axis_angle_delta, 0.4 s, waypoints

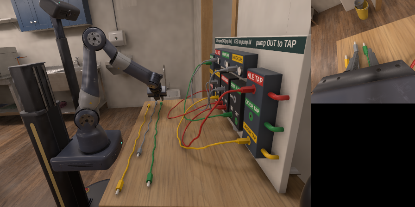R 400 295 53, 3 71 -70, 100 -5 0, 31. Base. Camera 489 -757 404, -10 94 -34, 99 7 -10

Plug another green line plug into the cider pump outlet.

position: 0.7 0.1 -0.6; rotation: -0.03 0.03 1.00 1.5
base: 0.0 0.0 0.0
